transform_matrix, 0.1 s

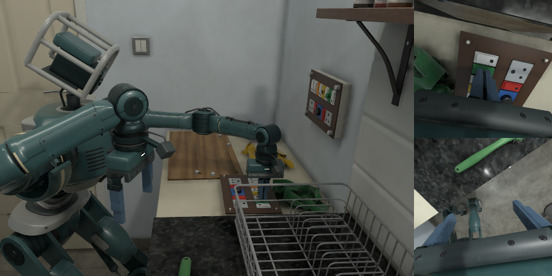R 382 -298 248, 0 0 -100, 0 -100 0, 110. L 603 131 59, 0 1 -100, -95 -31 0, 3. Base. Camera 684 -830 617, -25 90 -36, 96 28 2
right matrix: 1.000 0.000 0.000 0.382 0.000 -1.000 0.000 -0.298 0.000 0.000 -1.000 0.248; gripper: 0.110
left matrix: 0.310 -0.951 -0.004 0.603 -0.951 -0.310 0.006 0.131 -0.007 0.002 -1.000 0.059; gripper: 0.003
base: 0.000 0.000 0.000

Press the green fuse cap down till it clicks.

right matrix: 1.000 0.000 0.000 0.382 0.000 -1.000 0.000 -0.298 0.000 0.000 -1.000 0.249
left matrix: 0.310 -0.951 -0.007 0.596 -0.951 -0.310 0.001 0.147 -0.003 0.007 -1.000 0.079; gripper: 0.028
